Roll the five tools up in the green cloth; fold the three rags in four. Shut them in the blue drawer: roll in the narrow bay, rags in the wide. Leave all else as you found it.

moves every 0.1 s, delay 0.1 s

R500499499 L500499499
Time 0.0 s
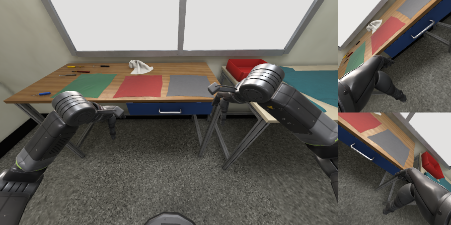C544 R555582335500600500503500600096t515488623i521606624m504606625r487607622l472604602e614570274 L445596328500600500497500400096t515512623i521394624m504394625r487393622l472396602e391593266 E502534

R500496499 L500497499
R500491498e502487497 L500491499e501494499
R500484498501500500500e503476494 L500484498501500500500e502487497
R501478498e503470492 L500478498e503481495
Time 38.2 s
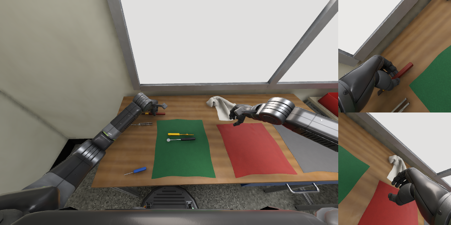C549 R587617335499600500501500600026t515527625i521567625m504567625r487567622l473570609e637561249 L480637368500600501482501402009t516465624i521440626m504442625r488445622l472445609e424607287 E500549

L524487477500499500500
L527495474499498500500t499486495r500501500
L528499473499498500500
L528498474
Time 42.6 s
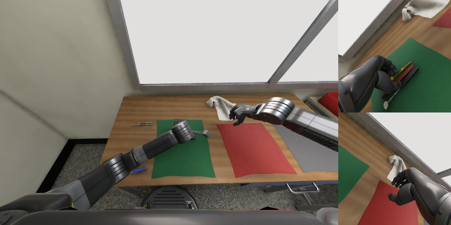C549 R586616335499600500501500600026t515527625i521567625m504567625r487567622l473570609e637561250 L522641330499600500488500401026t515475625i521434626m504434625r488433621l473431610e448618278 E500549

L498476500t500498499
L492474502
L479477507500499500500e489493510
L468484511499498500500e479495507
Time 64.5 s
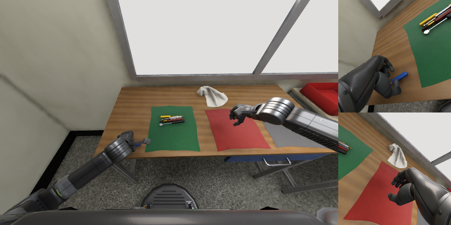C549 R587616335500600501502499600026t515527625i521567625m504567625r487567622l473570609e637561250 L453645316499600504527504404014t517474606i517432608m506457574r490460566l478460559e396614246 E500549

L499512500
L500508500
hold
L499501501
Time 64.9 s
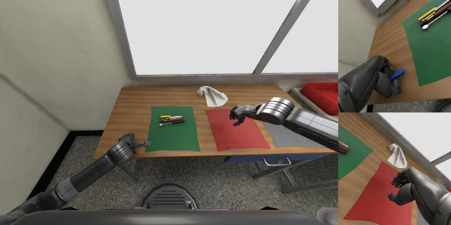C549 R587616335500600501502499600026t515527625i521567625m504567625r487567622l473570609e637561250 L453650316499600504527504404014t517474606i517432608m506457574r490460566l478460559e397615243 E500549

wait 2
Lt500497500i500503499
Lt500495500i501506500
hold
Li501505500
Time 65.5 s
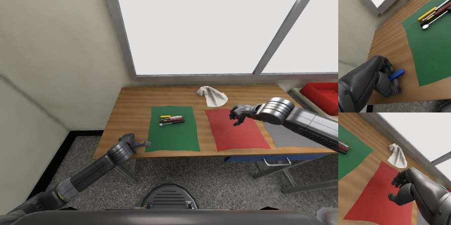C549 R587616335500600501502499600026t515527625i521567625m504567625r487567622l473570609e637561250 L453650316499600504527504404011t517471606i517434608m506457574r490460566l478460559e397615243 E500549

Li500506500
Lt500499500i500505500
Lt500498500i500505500
Lt500499500i500501499
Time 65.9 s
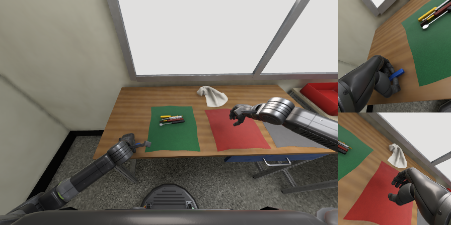C549 R587616335500600501502499600026t515527625i521567625m504567625r487567622l473570609e637561250 L453650316499600504527504404004t517468607i518441609m506457574r490460566l478460559e397615243 E500549

Lt501499499i501503498m500500499r500500499
Lt501496498i501505497m500500497r500500497l501500498
hold
Lt500496498i501505498m500500497r500500497l501499497
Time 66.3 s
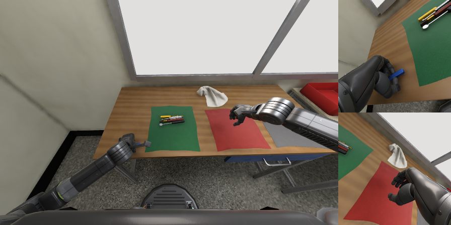C549 R587616335500600501502499600026t515527625i521567625m504567625r487567622l473570609e637561250 L453650316499600504527504404003t518468606i519442608m506457573r490460565l478460559e397615243 E500549

Lt500496498m500500497r500500497
Lm500500497l501500498
Li501506497m500500497r500500497l500500498
L500499500
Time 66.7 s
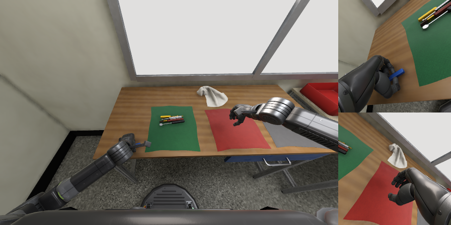C549 R587616335500600501502499600026t515527625i521567625m504567625r487567622l473570609e637561250 L453650316499600504527504404002t518467606i519442608m506457569r490460561l479460555e397615243 E500549

L500495500m500500497r500499497l500500498
L499491500
L499485500m500500497r500499497l500499498e497497507
L499481500
